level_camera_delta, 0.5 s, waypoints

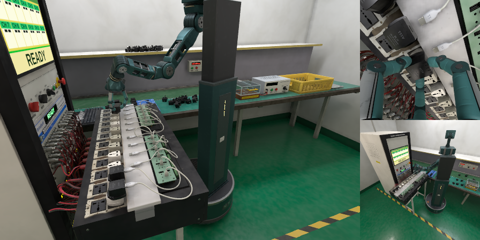R -350 353 972, -8 100 -2, 75 5 -66, 35, tips 0 -26 152, 21 12 151, -24 14 152. Base. Camera 540, -1 41 91, 100 2 0

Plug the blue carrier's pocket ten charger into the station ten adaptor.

R500522500501500500485t499530484i475486485m532473475 B500500500
